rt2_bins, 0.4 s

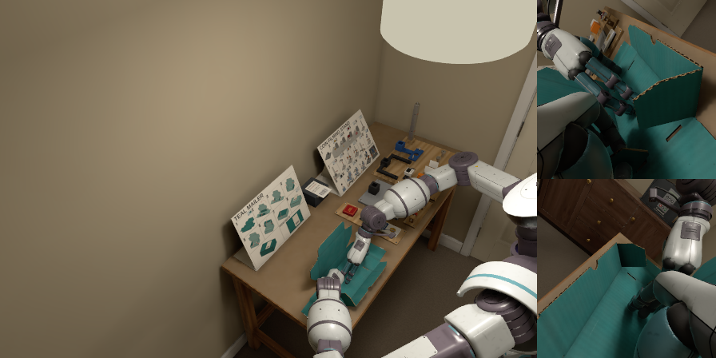R 591 52 10, 10 3 -99, -9 100 2, 119, tips 20 -11 151, 30 130 153, 5 131 155. L 626 215 15, 46 6 -89, -13 99 0, 0, tips 23 -45 133, 28 -64 135, 9 -56 77. Base. Camera 35 973 1493, 56 -49 -66, -71 -70 -8

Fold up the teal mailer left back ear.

0 128 128 128 128 128 128 2 128 128 128 128 128 128 128 128 127 143 129 143 125 151 128 255 128 128 128 128 128 128 128 128 128 128 128 128
